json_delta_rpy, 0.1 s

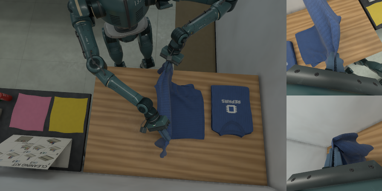R 779 31 1136, 84 32 -43, -7 -73 -68, 3. L 425 136 1124, 38 -30 -88, -78 -61 -13, 4. Base. Camera 728 -71 2018, -21 5 -98, 26 96 -1

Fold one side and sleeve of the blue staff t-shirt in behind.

{"right": {"grip": 0.00}, "left": {"grip": 0.00}}
